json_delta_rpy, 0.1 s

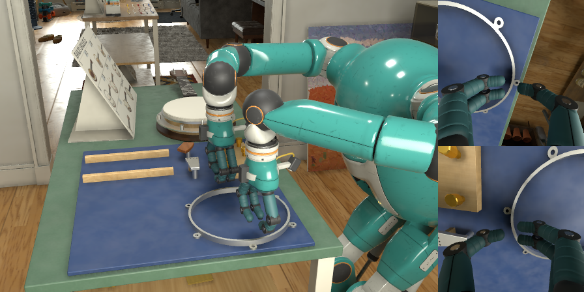R 532 80 51, 0 -1 -100, -9 100 -1, 18, tips 0 -18 129, 12 17 130, -12 17 130. L 515 287 51, 0 0 -100, -10 100 0, 18, tips 0 18 130, 12 -17 130, -12 -17 131. Base. Camera 814 1023 568, -26 -88 -41, -96 28 0

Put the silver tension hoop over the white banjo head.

{"right": {"position": {"x": -0.3, "y": 0.6, "z": -3.6}, "grip": 0.14}, "left": {"position": {"x": -1.3, "y": 0.9, "z": -3.5}}}
